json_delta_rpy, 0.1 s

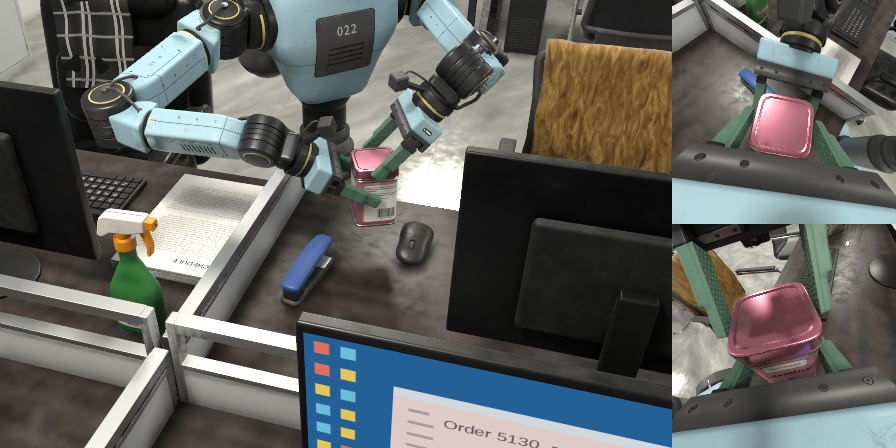R 485 -162 142, 33 80 -50, 92 -38 -1, 74. L 488 -154 197, -25 -63 -74, -94 35 1, 81. Camera 1414 -722 851, -71 38 -59, 47 88 -1

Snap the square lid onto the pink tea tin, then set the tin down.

{"right": {"grip": 0.58}, "left": {"position": {"x": 0.0, "y": 0.0, "z": 4.3}, "grip": 0.65}}
